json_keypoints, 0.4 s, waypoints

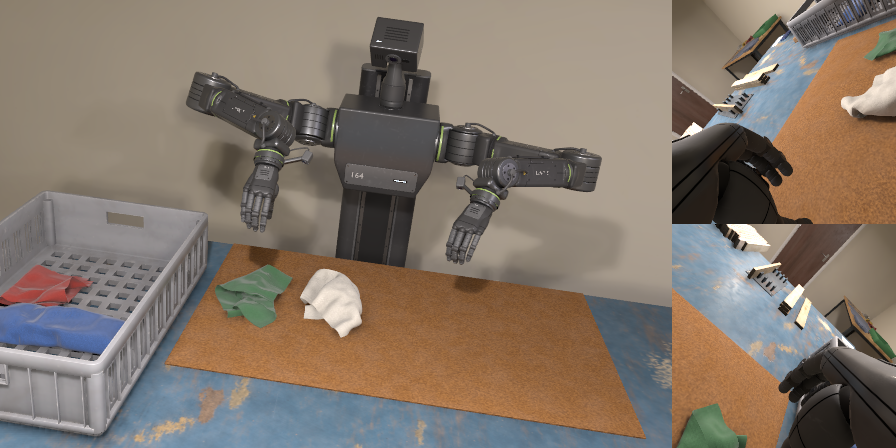R 568 -225 200, 11 -1 -99, 99 -2 11, 70, tips 13 -9 104, 17 74 106, 3 74 106, -10 74 102, -23 78 90. L 511 192 161, 9 -5 -99, -88 46 -11, 38, tips 13 -14 104, 18 -65 105, 3 -64 105, -11 -65 102, -23 -67 92. Base. Camera 1860 22 807, -91 -7 -41, -12 99 10
{"right": {"points": [555.4, -224.0, 318.8, 523.3, -224.3, 194.7, 612.8, -225.9, 204.3], "thumb": [12.5, -8.6, 103.8], "index": [17.4, 74.1, 105.6], "middle": [3.3, 73.8, 105.5], "ring": [-10.5, 74.0, 101.9], "little": [-23.1, 77.5, 90.4]}, "left": {"points": [499.7, 198.8, 280.2, 484.9, 205.7, 157.8, 536.2, 178.8, 164.0], "thumb": [12.8, -13.8, 104.4], "index": [17.9, -64.8, 105.0], "middle": [3.3, -64.5, 105.3], "ring": [-10.7, -65.4, 102.4], "little": [-23.3, -66.9, 91.8]}, "base": [0.0, 0.0, 0.000]}

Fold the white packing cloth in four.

{"right": {"points": [566.5, -229.2, 278.6, 543.7, -233.2, 156.7, 606.1, -224.2, 161.1], "thumb": [12.6, 9.2, 104.6], "index": [17.4, 63.4, 105.1], "middle": [3.3, 64.2, 105.6], "ring": [-10.5, 65.5, 101.9], "little": [-22.9, 66.9, 91.6]}, "left": {"points": [560.9, 77.3, 256.2, 539.3, 84.0, 134.8, 594.5, 65.8, 137.9], "thumb": [12.7, -13.9, 104.4], "index": [17.8, -65.1, 105.8], "middle": [3.3, -64.4, 105.3], "ring": [-10.7, -65.3, 102.4], "little": [-23.2, -66.7, 91.8]}}
